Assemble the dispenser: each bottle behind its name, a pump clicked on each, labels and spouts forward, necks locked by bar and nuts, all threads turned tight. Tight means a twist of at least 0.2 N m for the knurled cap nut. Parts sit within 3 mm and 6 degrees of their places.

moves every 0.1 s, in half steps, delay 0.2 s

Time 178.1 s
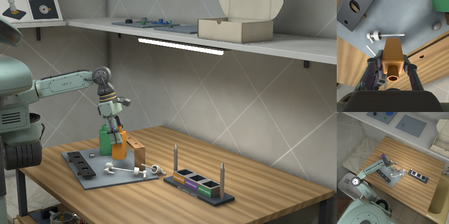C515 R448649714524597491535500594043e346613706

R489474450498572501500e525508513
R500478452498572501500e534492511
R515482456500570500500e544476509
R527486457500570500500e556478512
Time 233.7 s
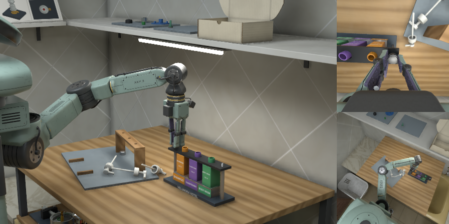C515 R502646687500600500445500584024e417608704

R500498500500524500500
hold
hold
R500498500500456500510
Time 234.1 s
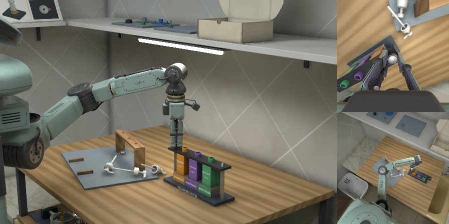C515 R502646687500600500492500600024e417610704

R500498500500412500508e497484497
R500498500500392500500
R500500500500392500500e494480496
R500502500500392500500
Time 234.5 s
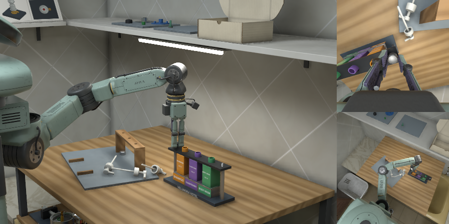C515 R502645687500600500461500592031e417609704

R500500500500390500500e493478494
R500500500500390500500
R500500500500390500500e492474493
R500500500500390500500
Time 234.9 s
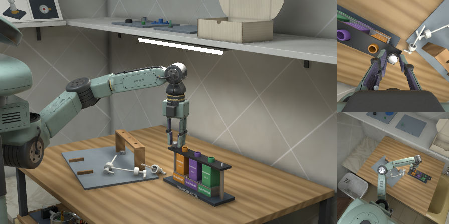C515 R502645687500600500407500536032e416605703

R498498501500390500500e494474492
R500500500500392500500
R500500500500390500500e499494498
R500500500500388500500
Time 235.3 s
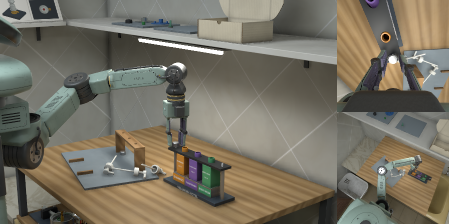C515 R502645687500600500409500459032e414600702

R500500500500390500500
R500500500500390500500e501504502
R500500500500390500500
R500502500500390500500e501504502
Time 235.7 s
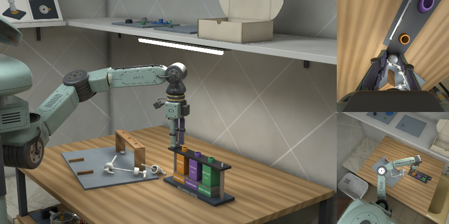C515 R502645687500600500467500406032e414598701

R500498500500388500500
R500500500500390500500
R500500500500390500500e501506502
R500500500500390500500
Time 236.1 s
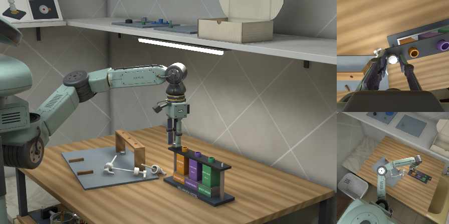C515 R502645687500600500545500411032e414598701

R500500500500390500500
R500498500500390500500e500500500
R500500500500404500482
R500502500500482500500
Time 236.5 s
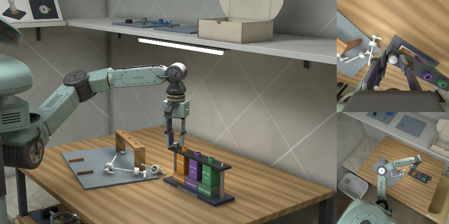C515 R502645687500600500596500470032e414598701

R500500500500562500500
R500500500500602500500
R500500500500612500500e506524508
R500500500500612500500
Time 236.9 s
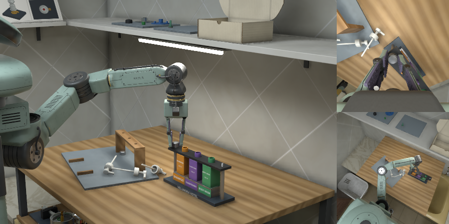C515 R502645687500600500599500488024e415600702

R500500500500614500500e504518505
R500500500500614500500
R500500500500610500500e506518504
R500500500500614500500
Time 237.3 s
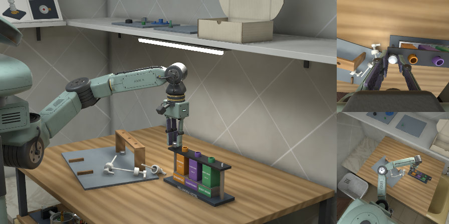C515 R502645687500600500558500418024e416605703

R500500500500612500500e501508502
R500500500500610500500e495488498
R500500500500610500500
R500500500500614500500e501508502
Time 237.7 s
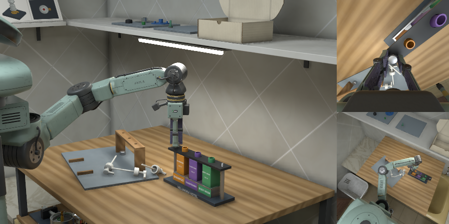C515 R502645686500600500480500402024e417609704

R500500500500614500500e500498500
R500500500500612500500e499492498
R500500500500612500500e502500499
R501500502500612500500e504506500
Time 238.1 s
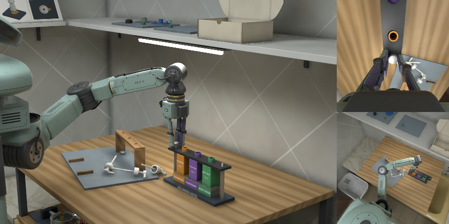C515 R502645686500600500415500448024e417608704

R500500500500612500500e499492498
R500500500500612500500e499492498
R500500500500610500500
R500500500500610500500e505512502
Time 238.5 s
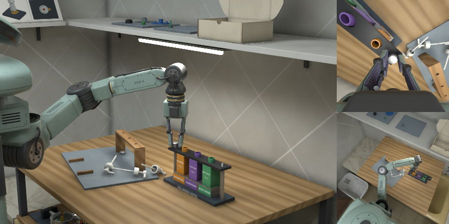C515 R502645687500600500404500528024e416608704

R502500499500610500500e499490498
R502500499500614500500e498488496
R502500499500604500500
R500500500500566500500
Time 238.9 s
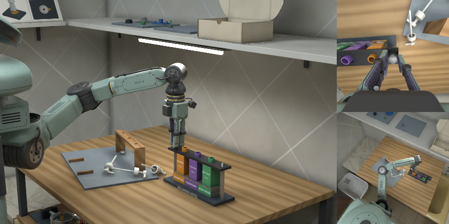C515 R502645687500600500454500589024e417608704

R500500500500524500500
hold
hold
R502500499500454500510e497486497
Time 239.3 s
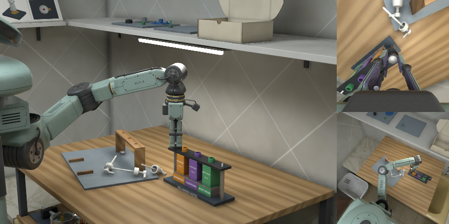C515 R502646687500600500503500600024e417610704

R502500499500408500508
R500500500500388500500e494478496
R498500501500390500500
R500500500500390500500e493476494
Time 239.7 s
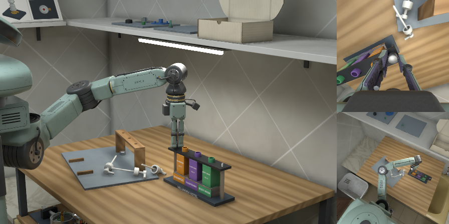C515 R502645687500600500470500595030e417608704

R500500500500388500500
R500500500500388500500e495476494
R498500501500390500500
R500500500500388500500e494474492
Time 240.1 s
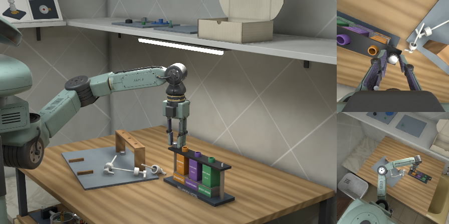C515 R502646686500600500410500543032e415603703

R500500500500388500500
R500500500500388500500e499496498
R500500500500388500500
R500500500500388500500e502500499
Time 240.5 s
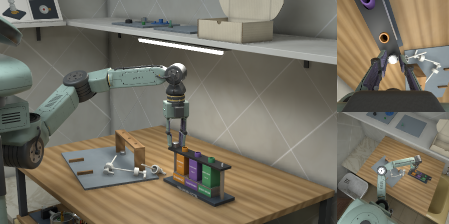C515 R502646687500600500407500464032e414598701

R500498500500388500500
R500500500498390501500
R500500500500390500500e503508503
R500500500500388500500
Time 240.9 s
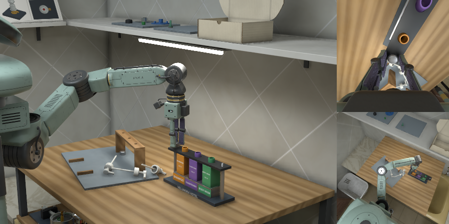C515 R502645687500600500464500407032e414598701

R500502500500390500500
R500500500500388500500e500502500
R500500500500390500500
R500500500500388500500e501502502
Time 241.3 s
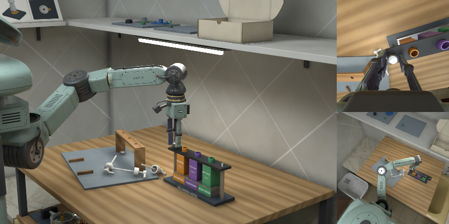C515 R502646687500600500544500410032e414598701

R500498500500388500500
R500500500500388500500
R500500500500402500482e502510504
R500500500500480500500
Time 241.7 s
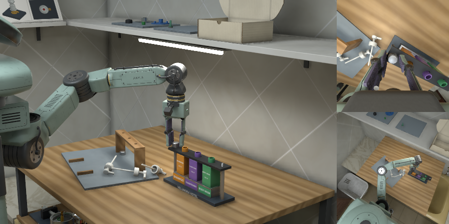C515 R502645686500600500595500470032e414598701

R500502500500562500500
R500500500500604500500
R500500500500610500500e505524506
R500500500500612500500
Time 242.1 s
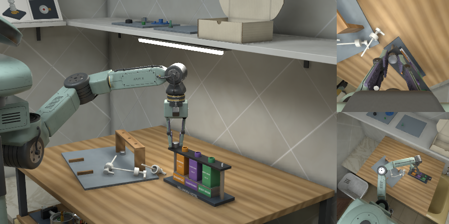C515 R502646687500600500599500487024e415602702

R500500500500614500500e504518505
R500500500500612500500
R500500500500612500500e506518504
R500500500500612500500e503508501
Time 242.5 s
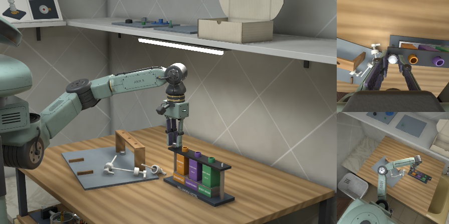C515 R502646686500600500559500419024e416606704

R500500500500610500500e497488497
R500500500500612500500
R500500500500612500500e503510503
R500500500500612500500e500498500
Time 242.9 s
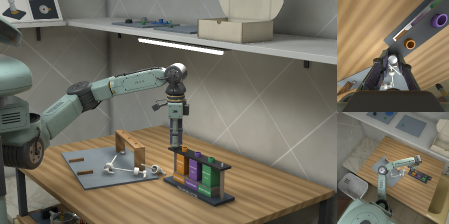C515 R502646687500600500480500402024e417608704

R500502500500612500500e497486497
R502502499500610500500
R500502500500614500500e505512502
R502502499500614500500e499494498
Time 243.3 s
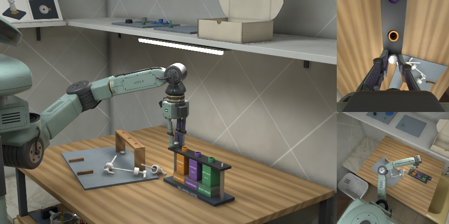C515 R502646687500600500415500447024e416608704

R502502499500612500500e499490498
R500502500500610500500
R500502500500610500500e505512502
R500502500500612500500e499492498
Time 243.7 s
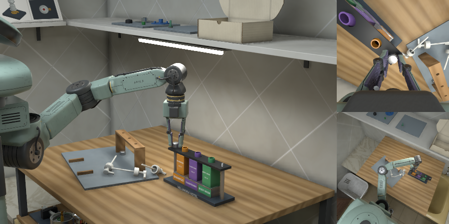C515 R502646687500600500404500528024e416608704

R502502499500610500500e497488497
R500502500500614500500
R500502500500606500500e503514503
R500502500500566500500
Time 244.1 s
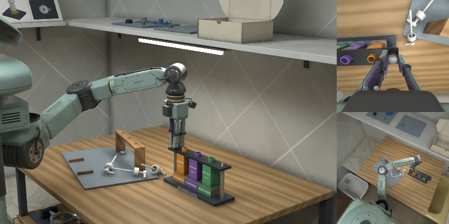C515 R502646687500600500453500588024e416608704

hold
R500502500500504500500
hold
R500500500500492500510
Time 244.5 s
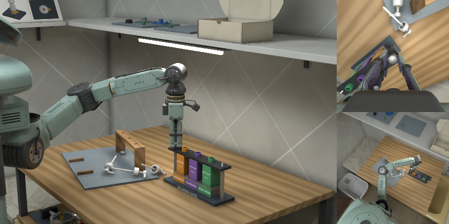C515 R502646687500600500502500600024e417610704

R500500500500454500508
R500500500500414500500e497486497
R500500500500392500500
R500500500500388500500e496478495
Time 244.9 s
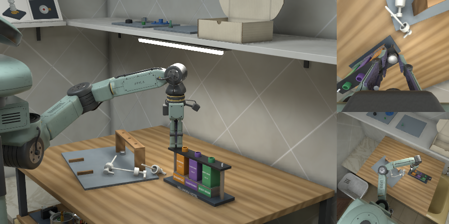C515 R502646687500600500489500599032e417610704

R500500500500390500500
R500500500500388500500e495476494
R500500500500386500500
R500500500500386500500e495476494
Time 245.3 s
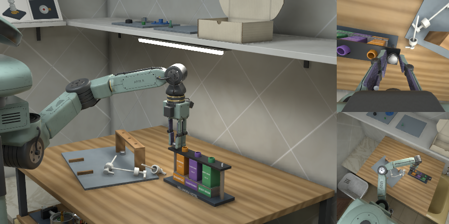C515 R502646687500600500421500562032e416606704

R500498500500386500500
R500500500500388500500e494474492
R500500500500390500500
R500500500500388500500e499496498
